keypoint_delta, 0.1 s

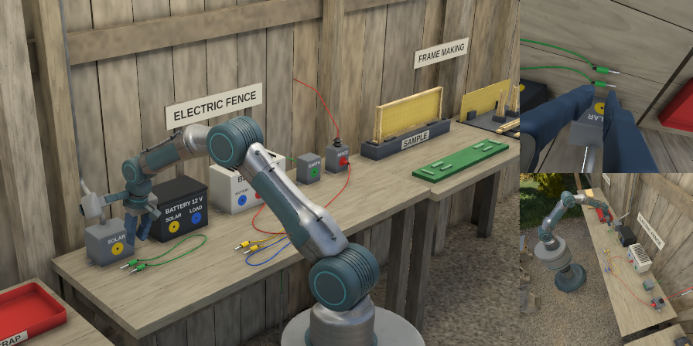R -375 1006 1801, -18 97 14, -75 -4 -66, 20. Base. Camera 1111, 0 40 92, 100 0 0

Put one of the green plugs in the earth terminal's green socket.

R500500500500500500500500500
